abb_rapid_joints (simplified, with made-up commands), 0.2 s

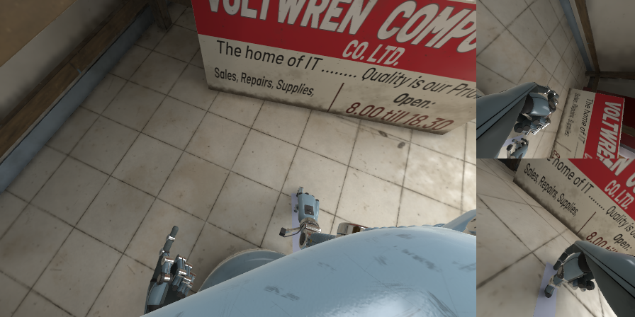R joints 27 13 -39 17 -94 -43 173, 330 -312 16, -1 1 -100, 84 -54 -2, 22, tips 17 58 128, 16 123 127, 7 70 80, -9 63 69, -21 61 60. L joints -30 43 -34 128 56 24 86, 294 100 445, 54 -80 27, -62 -16 77, 0, tips 34 -119 86, 32 -167 127, 6 -63 69, -9 -58 63, -21 -58 57. Torso joints 14. Head -20 69. Camera 281 -19 925, 34 -13 -93, -34 -94 0
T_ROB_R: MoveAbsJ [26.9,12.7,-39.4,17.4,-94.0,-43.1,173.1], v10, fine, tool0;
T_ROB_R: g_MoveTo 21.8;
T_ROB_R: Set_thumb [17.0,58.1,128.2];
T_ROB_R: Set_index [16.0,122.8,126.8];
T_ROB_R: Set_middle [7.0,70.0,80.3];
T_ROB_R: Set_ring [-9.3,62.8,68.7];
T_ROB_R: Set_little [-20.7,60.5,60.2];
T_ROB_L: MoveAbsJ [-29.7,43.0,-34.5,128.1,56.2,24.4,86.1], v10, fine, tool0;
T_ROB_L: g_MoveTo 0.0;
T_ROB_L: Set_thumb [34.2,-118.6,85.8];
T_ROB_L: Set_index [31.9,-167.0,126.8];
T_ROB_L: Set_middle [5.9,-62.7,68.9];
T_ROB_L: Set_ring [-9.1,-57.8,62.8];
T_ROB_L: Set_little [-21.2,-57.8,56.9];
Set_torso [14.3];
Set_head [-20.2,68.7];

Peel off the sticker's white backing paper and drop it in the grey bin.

T_ROB_R: MoveAbsJ [26.8,12.8,-39.3,17.6,-93.8,-41.9,172.7], v30, fine, tool0;
T_ROB_R: g_MoveTo 5.1;
T_ROB_R: Set_thumb [16.6,66.4,127.5];
T_ROB_R: Set_index [18.0,107.8,126.1];
T_ROB_R: Set_middle [6.9,69.0,76.4];
T_ROB_R: Set_ring [-9.3,62.7,64.9];
T_ROB_R: Set_little [-19.7,60.5,56.9];
T_ROB_L: MoveAbsJ [-29.8,43.0,-34.4,128.1,56.2,24.3,86.1], v10, fine, tool0;
T_ROB_L: Set_thumb [34.2,-118.5,85.8];
T_ROB_L: Set_index [32.0,-167.2,127.6];
T_ROB_L: Set_middle [5.9,-62.4,69.3];
T_ROB_L: Set_ring [-9.4,-58.0,62.8];
T_ROB_L: Set_little [-20.8,-57.8,57.4];
